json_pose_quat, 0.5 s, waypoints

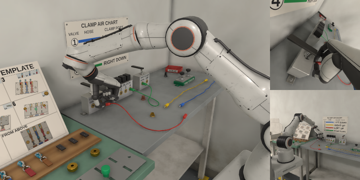R 728 116 25, 0 0 -100, 10 -99 0, 0, tips 18 55 152, 27 79 156, 9 64 89, -14 61 80, -31 59 73. Base. Camera -45 627 479, 69 -62 -38, -67 -74 0
{"arm": {"position": [0.728, 0.116, 0.025], "rotation": [0.002, 0.999, 0.052, 0.000], "gripper": 0.000, "thumb": [0.018, 0.055, 0.152], "index": [0.027, 0.079, 0.156], "middle": [0.009, 0.064, 0.089], "ring": [-0.014, 0.061, 0.080], "little": [-0.031, 0.059, 0.073]}, "base": [0.000, 0.000, 0.000]}

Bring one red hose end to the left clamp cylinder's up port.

{"arm": {"position": [0.717, 0.116, -0.001], "rotation": [0.003, 0.997, 0.079, -0.001], "thumb": [0.028, 0.080, 0.138], "index": [0.031, 0.055, 0.139], "middle": [0.009, 0.063, 0.089], "ring": [-0.015, 0.061, 0.080], "little": [-0.030, 0.059, 0.073]}}
